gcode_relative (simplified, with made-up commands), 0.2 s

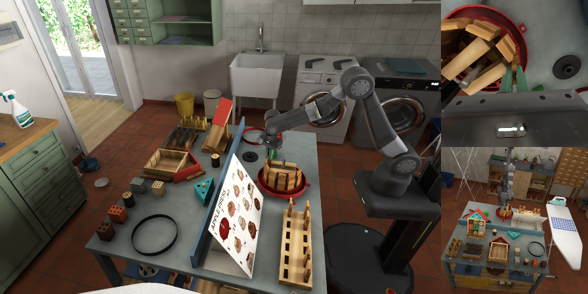R 623 -92 151, 0 0 -100, 79 -62 0, 7. Base. Camera 720 960 979, 12 -80 -59, -99 -12 -4

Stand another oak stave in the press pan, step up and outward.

G91 G1 X0.1 Y0.1 Z-3.4 A0.0 B0.0 C0.0 S0.0
